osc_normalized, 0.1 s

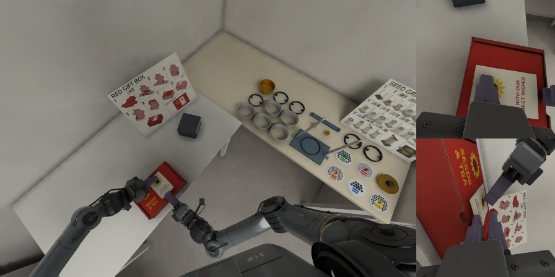R 283 153 109, 85 49 -18, 15 9 98, 13. L 378 208 104, 35 -62 -71, -87 -49 0, 0. Base. Camera 213 -17 886, 35 -11 -93, -30 -95 0

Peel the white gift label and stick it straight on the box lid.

[-0.011, -0.005, 0.004, 0.000, 0.000, 0.000, 0.72, 0.000, 0.000, 0.000, 0.000, 0.000, 0.000, 1.00, 0.000, 0.000, 0.000]
